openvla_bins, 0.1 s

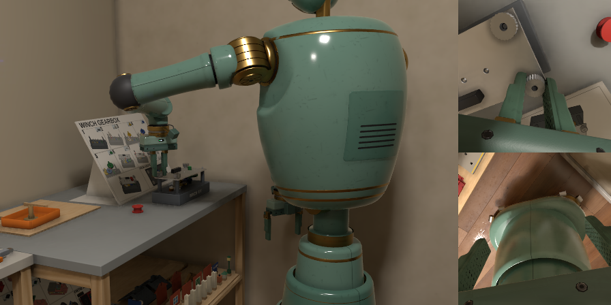R 182 273 1626, 0 99 15, 88 -8 47, 110. L -225 64 1558, 0 99 15, -87 8 -48, 21. Base. Camera 1202, 0 -99 -15

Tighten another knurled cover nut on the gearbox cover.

128 128 128 128 128 128 255 128 128 128 128 173 135 0 128 128 128
